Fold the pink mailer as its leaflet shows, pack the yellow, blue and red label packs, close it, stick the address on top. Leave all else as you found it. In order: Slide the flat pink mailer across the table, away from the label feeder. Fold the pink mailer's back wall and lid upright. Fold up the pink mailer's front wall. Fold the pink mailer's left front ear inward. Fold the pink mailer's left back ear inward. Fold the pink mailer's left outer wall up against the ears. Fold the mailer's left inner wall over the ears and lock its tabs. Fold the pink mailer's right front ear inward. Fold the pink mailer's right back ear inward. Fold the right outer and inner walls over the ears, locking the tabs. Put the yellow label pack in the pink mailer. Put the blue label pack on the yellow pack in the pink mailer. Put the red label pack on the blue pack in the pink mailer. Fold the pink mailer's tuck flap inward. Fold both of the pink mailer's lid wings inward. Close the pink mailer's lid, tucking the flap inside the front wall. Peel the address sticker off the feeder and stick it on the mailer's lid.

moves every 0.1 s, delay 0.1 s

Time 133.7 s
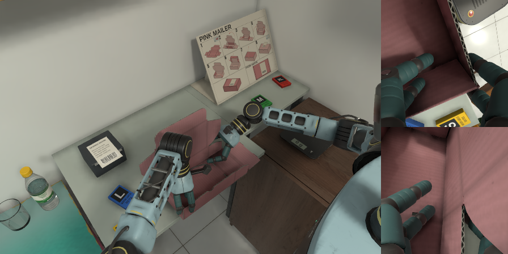C546 R511689396427551455436472572030t519477631i519523631m481523631r481479630e617649385 L491686350505599484527483405038t519533632i519479631m481465631r481529631e469632285

hold
Ri500496499
L500502503501499500500
hold
hold
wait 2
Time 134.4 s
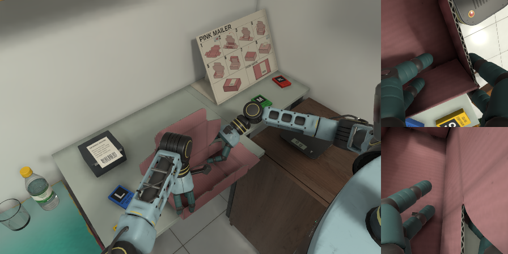C546 R511689396427551455436472572030t519477631i519523631m481523631r481479630e617649385 L491686350505599484527484405039t519533632i519478631m481464631r481530631e469632285

hold
Ri500497499
hold
hold
hold
hold
Rr500464501
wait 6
Ri500497500r500465502
hold
hold
hold
L500502503501499500500
hold
hold
hold
hold
hold
Ri500498499
hold
hold
hold
hold
Rr500466502
hold
hold
hold
L500502503501499501500
hold
hold
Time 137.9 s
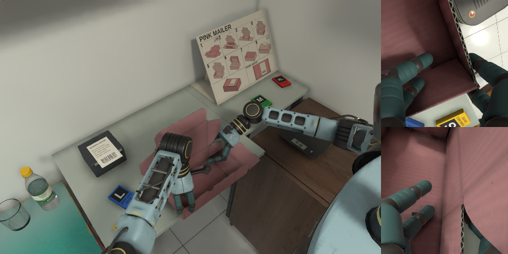C546 R511689396427551455436472572030t519477631i519523631m481523631r481479630e617649385 L491686350504599485527485405039t519533632i519478631m481464631r481530631e469632285

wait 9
Ri500498500
hold
hold
hold
hold
hold
hold
hold
Rr500467502 L500502503501499500500
hold
hold
hold
hold
hold
hold
Ri500497499
hold
hold
hold
hold
hold
hold
hold
Ri500498500
hold
hold
L500503503501499500500
hold
hold
hold
hold
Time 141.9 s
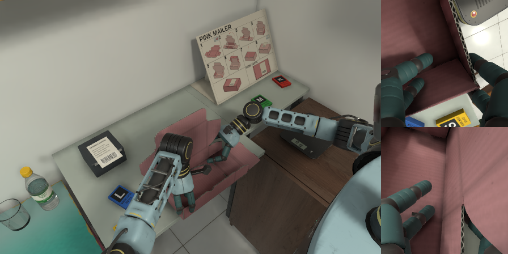C546 R511689396427551455436472572030t519477631i519523631m481523631r481479630e617649385 L491686350504599486528486405039t519533632i519478631m481464631r481530631e469633284

L502501502
L503501502
Rr500468502 L503500502
hold
Ri500497499
hold
